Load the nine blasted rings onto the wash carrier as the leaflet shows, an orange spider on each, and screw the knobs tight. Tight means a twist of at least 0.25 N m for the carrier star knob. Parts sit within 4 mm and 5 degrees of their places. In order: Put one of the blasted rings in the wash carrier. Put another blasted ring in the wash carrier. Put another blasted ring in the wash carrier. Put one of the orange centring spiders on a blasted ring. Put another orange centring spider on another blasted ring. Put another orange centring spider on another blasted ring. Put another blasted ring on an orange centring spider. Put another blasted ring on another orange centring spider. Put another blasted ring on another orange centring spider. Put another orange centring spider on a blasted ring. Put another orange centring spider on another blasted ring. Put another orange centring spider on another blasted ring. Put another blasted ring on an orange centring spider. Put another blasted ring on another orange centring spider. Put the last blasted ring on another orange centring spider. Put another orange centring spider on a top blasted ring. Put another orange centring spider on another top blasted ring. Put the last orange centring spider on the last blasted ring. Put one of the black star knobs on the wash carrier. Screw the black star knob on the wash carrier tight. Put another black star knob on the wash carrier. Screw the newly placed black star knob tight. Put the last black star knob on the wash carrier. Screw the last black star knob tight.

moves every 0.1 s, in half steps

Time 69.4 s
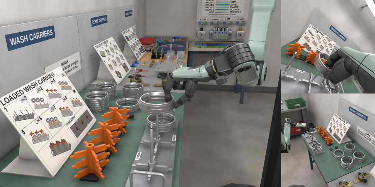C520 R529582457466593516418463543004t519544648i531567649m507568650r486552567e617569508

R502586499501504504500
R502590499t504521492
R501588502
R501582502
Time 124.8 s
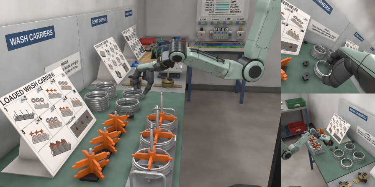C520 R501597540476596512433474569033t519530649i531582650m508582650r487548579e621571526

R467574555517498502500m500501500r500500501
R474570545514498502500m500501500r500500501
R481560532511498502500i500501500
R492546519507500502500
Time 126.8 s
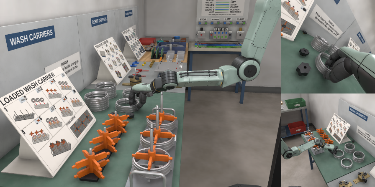C520 R494624552475594524432466565007t520543650i531569651m508569651r487548580e617570527

Rt501509497i499496498m500495497r500500499
Rt502519493i498492497m499491496r500500496
Rt503526489i498489495m499487494
Rr500500496
Rt503523491i498487495m499486493r500500497
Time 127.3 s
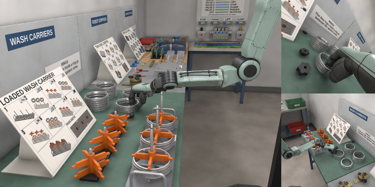C520 R494624552475594524432466565002t519548647i531569650m509569651r487548576e617570527

Rt503520493i497486495m498485493r500500497
Rt503519493r500501497
R500494500r500501497
R500486500
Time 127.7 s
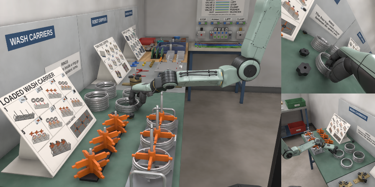C520 R494623552476594523432466565002t519548647i530569650m508568651r487549572e617570527

R500468500r500501497
R503450498
R516430481500498500500
R527420462500494500500i498486494r500501498
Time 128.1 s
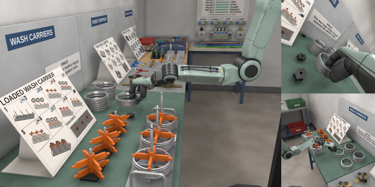C520 R495613551476594523431466564002t519548647i530569650m508568651r487550569e619571527

R537418447501492502500
R546422438501490502500
R549430433500490500500
R551434431500490500500
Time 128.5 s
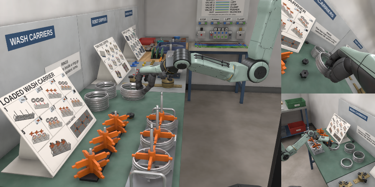C520 R505596538473594521427466559002t519548648i530569650m508568651r486551567e628572526

R551438429502490499500
R553440427502488499500
R553442425500488500500
R556446425499488498500
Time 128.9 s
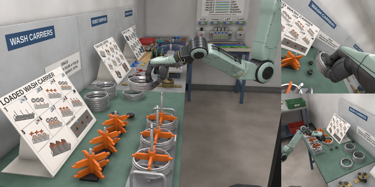C520 R516583521471594520422465553002t519548648i530569650m508568651r486551567e633573526

R557450422499488498500
R558456421500488500500
R557464422500488500500
R555474426499488498500
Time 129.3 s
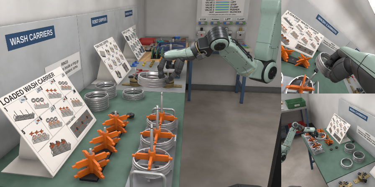C520 R529573504470594517418465546002t519548648i530569650m508568651r486551567e636573525

R544492439499490498500m499485492r500501500
R533510455500494500500
R518518474
R507518490499498498500
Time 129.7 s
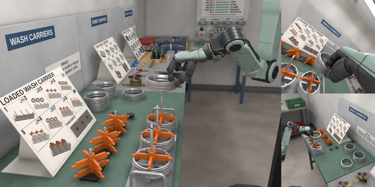C520 R536574494469594515416465542002t519548648i530569650m507568651r486552567e638573526

R502510499
hold
hold
R500498500501500502500
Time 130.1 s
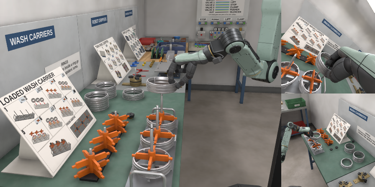C520 R536576494470594514415467541002t519548648i530569650m507568651r486552567e638573526

hold
hold
R500510500502500499500
R500526500502500496500
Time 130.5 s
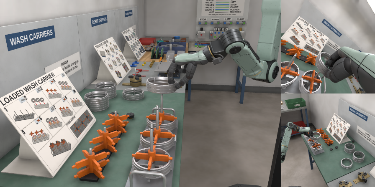C520 R536577494470594515415466541002t519548648i530569650m507568651r486552567e638573527

R500548500502500496500
R497566500500500497500
R500578500
R500578500500500500500t504519493m499484491
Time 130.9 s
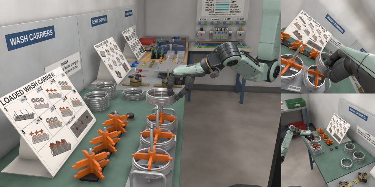C520 R536591494473595516414469541002t519548648i530569650m507568651r486552567e641573529

R502568499
R502552499
R501538502
R501528502
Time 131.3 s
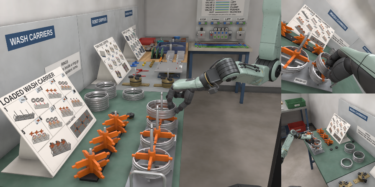C520 R536603494473595516414469541002t519547648i530569650m506568650r486552567e644573531

R500520500
R502514499
R502510499
R500506500
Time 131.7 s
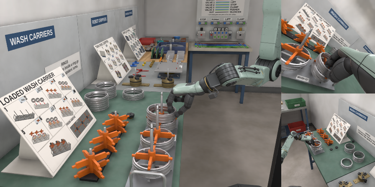C520 R536607494473595516414469541002t519547648i530569650m506568650r486552567e644573532

hold
hold
Rt502510497i499493497m501492496
Rt499500500i500499500m500499500
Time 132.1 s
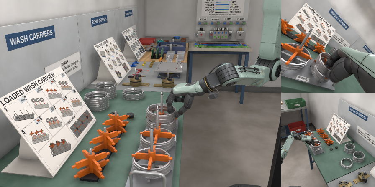C520 R536607494473595516414469541003t519547648i530569650m507568650r486552567e644573532

Rt500499500i500501500m500501500
R500502500
R500502500t500499500i500500499m499500499
Rt500499500i500501500m499500500
Rt500495500i500504500m499504499r500500501
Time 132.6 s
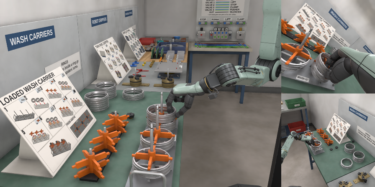C520 R536607494473595516414469541008t519544648i531572650m506570651r486552567e644573532

Rt501489500i500509500m501509499r500498505
Rt501489500m502509498r500499506
Rt501494501i500503500m502505500r500499506
R500498500m501501500r500499506
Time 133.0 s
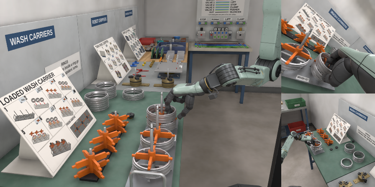C520 R536607494473595516414469541026t519534649i531579650m508579650r487550574e644573532

R500488500t500497501i500502500m500503501r500498505
R500474500t500497500m500503500r500498504
R500448500
R500426500
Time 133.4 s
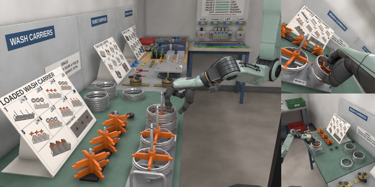C520 R536599494473595516414469541031t519531649i531581650m508582650r487548579e644573531

R500418500r500500501
R498422504
R490436517502502499500
R485452536502504499500
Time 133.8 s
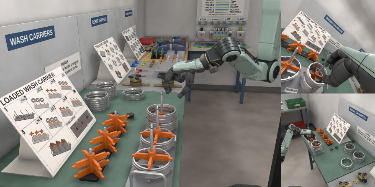C520 R535583496473595516415469542032t519531649i531581650m508582650r487548580e640573528

R477472562500508500500
R468488584500512503500
R464502595501512502500
R464512595501512502500
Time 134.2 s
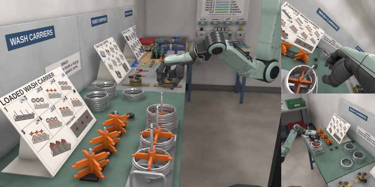C520 R528581515475595518418469548032t519531649i531581650m508582650r487548580e640573528

R465520594501512502500
R465524594502512503500
R465526594502512503500
R464528592501512504500
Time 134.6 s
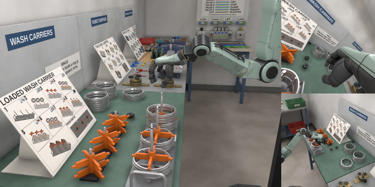C520 R521586536475595520423468555032t519531649i531581650m508582650r487548580e639573528

R464530592501512504500
R466532591501512502500
R467536590501512502500
R466538588502512503500
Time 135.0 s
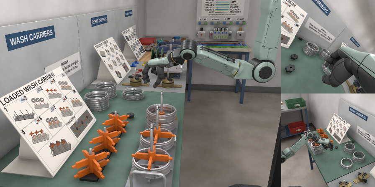C520 R513594556476595522428468562032t519531649i531581650m508582650r487548580e635573528

R466538588502510503500
R466540588501510502500
R466544588501512502500
R467546585502512503500
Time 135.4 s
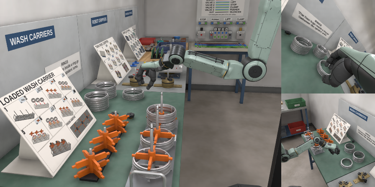C520 R506603575478594524434467567032t519531649i531581650m508582650r487548580e627572531

R471548577502510503500
R473548570501508502500
R479544556501506502500
R486538541501506502500
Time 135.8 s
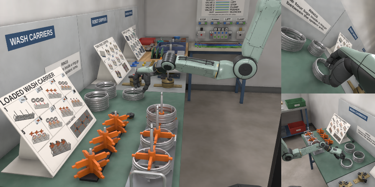C520 R500612590478594526438467571032t519531649i531581650m508582650r487548580e619570534

R492530523
R497522510
R500512503
hold
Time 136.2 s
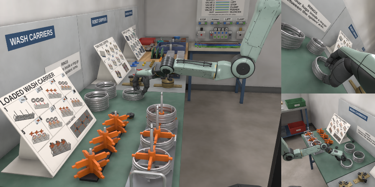C520 R500616592478594526439466571032t519531649i531581650m508582650r487548580e617570535

hold
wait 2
R500512500t500504500i500496500m500497500
R500524500t500506500i500495500m500495500
R500528500i500495500
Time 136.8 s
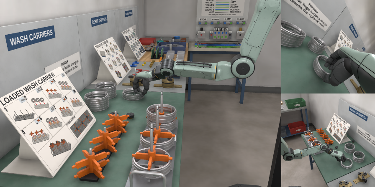C520 R500620592478594526439466571024t519535649i531578650m508579650r487548580e617570535

R500526500t500505500i500494500m500495500
R500520500t500504500i500494500m500495500
R500514500t500504500i500494500m500495500
Rt500505500i500494500m500495500
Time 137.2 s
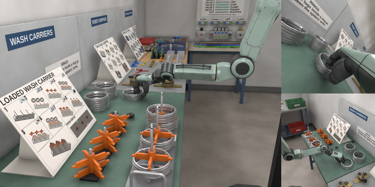C520 R500624592478594526439466571012t520540649i531571650m508573650r487548580e616570535

Rt500505500i500494500m500495500
Rt500505500i500494500m500495500
Rt500500499i500499499m500495500
Rt500507498i499495498m500498499
Rt501517494i498491496m500494496r500500497
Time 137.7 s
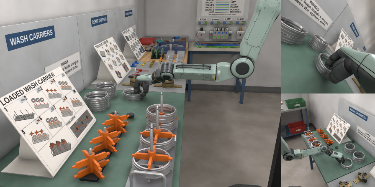C520 R500624592478594526439466571008t520541649i531568650m508568651r487548580e616570535

Rt503526490i497487495m499491494r500500496
Rt503526490i497486495m499489494
Rr500500496
R500500500t502523491i497485494
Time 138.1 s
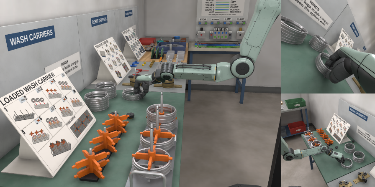C520 R500624592478594526439466571003t520546648i531568651m508569650r487548575e616570535

R500500500t502521492r500500497
R500494500m499488494r500501497
R500484500
R500466500r500501497
